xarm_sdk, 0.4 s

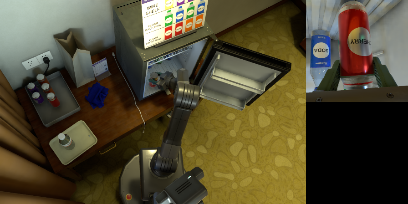R 577 30 927, 54 66 -53, -77 63 0, 52. Base. Camera -166 204 2343, 38 -10 -92, -6 -99 9
arm.set_servo_cartesian([576.8, 29.6, 926.6, -179.9, 57.9, -129.2])
arm.set_gripper_position(403)
base.move(0.0, 0.0, 0.0)

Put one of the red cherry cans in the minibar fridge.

arm.set_servo_cartesian([620.8, 83.4, 921.1, -179.8, 58.1, -129.3])
arm.set_gripper_position(356)
